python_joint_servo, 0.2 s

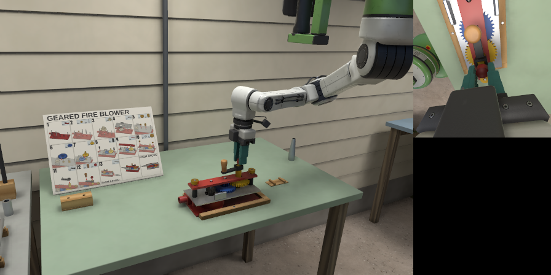R joints 28 66 -109 131 60 -92 16, 647 217 155, 0 0 -100, 100 0 0, 23. Torso joints 563. Base. Camera -240 815 609, 84 -43 -33, -45 -89 4
arm.servo_j([0.491, 1.158, -1.894, 2.279, 1.053, -1.610, 0.277])
arm.gripper.move(0.023)
torso.move(0.563)
base.move(0.000, 0.000, 0.000)

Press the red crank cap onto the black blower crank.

arm.servo_j([0.492, 1.157, -1.897, 2.284, 1.050, -1.612, 0.281])
arm.gripper.move(0.012)
